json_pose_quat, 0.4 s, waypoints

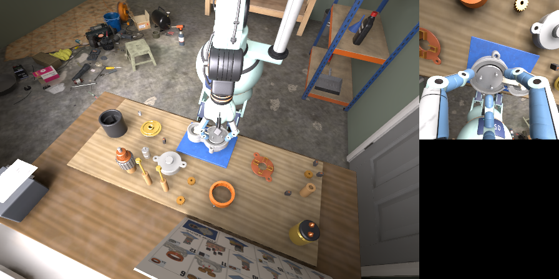R 391 106 906, 1 1 -100, -26 -97 -1, 61, tips 0 -39 147, 33 19 147, -34 19 147. Base. Camera 782 206 1438, -54 -17 -82, -36 93 4
{"arm": {"position": [0.391, 0.106, 0.906], "rotation": [0.005, -0.992, 0.129, -0.007], "gripper": 0.061, "thumb": [0.000, -0.039, 0.147], "index": [0.033, 0.019, 0.147], "middle": [-0.034, 0.019, 0.147]}, "base": [0.000, 0.000, 0.000]}

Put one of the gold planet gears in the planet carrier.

{"arm": {"position": [0.391, 0.106, 0.908], "index": [0.033, 0.019, 0.146], "middle": [-0.034, 0.020, 0.146]}}
